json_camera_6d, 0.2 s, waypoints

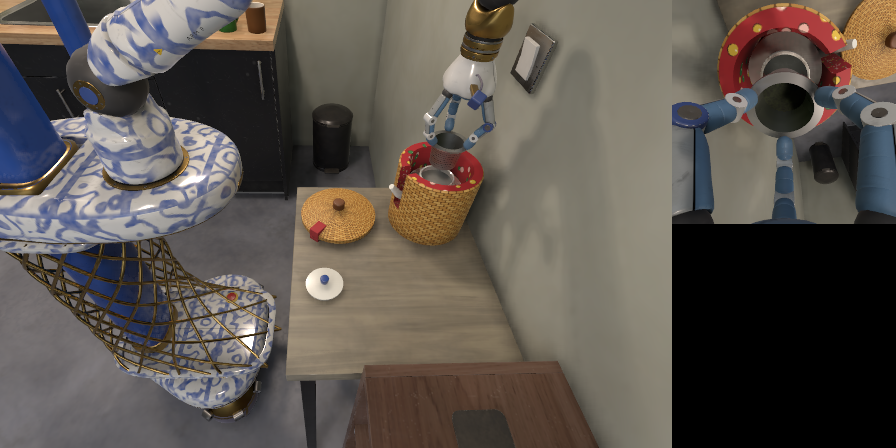R 225 -174 662, -4 68 73, -77 -49 41, 60, tips 0 -36 147, 34 20 147, -32 19 147. Base. Camera 591, 4 -68 -73
{"arm": {"position": [0.225, -0.174, 0.662], "rotation": [-0.635, 0.548, -0.545, -0.772, -0.485, 0.411], "gripper": 0.060, "thumb": [0.000, -0.036, 0.147], "index": [0.034, 0.020, 0.147], "middle": [-0.032, 0.019, 0.147]}, "base": [0.000, 0.000, 0.000]}

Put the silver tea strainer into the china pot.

{"arm": {"position": [0.223, -0.159, 0.677], "rotation": [-0.635, 0.553, -0.539, -0.771, -0.491, 0.405], "gripper": 0.045, "thumb": [0.000, -0.025, 0.144], "index": [0.022, 0.012, 0.144], "middle": [-0.019, 0.011, 0.143]}, "base": [0.000, 0.000, 0.000]}
